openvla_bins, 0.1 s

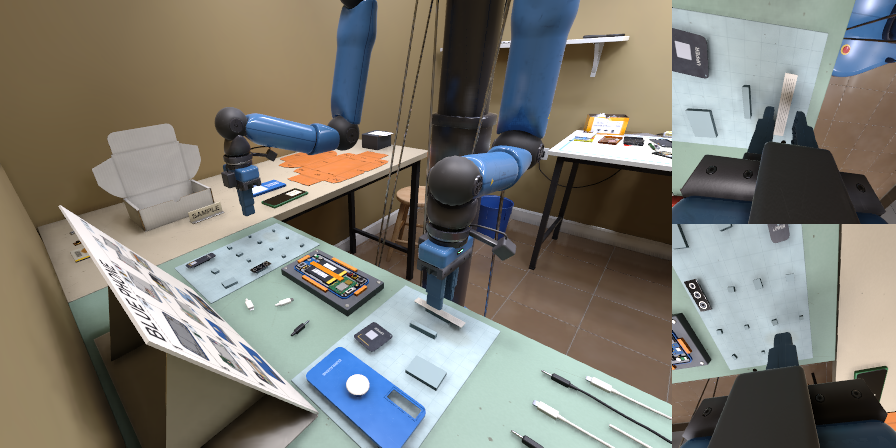R -233 -37 870, 5 89 46, -71 -29 64, 0. L 191 132 600, 5 89 46, 74 -34 58, 26. Base. Camera 1252, -6 -89 -46

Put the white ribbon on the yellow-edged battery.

128 128 128 128 128 128 0 128 134 131 128 130 129 71 128 128 128
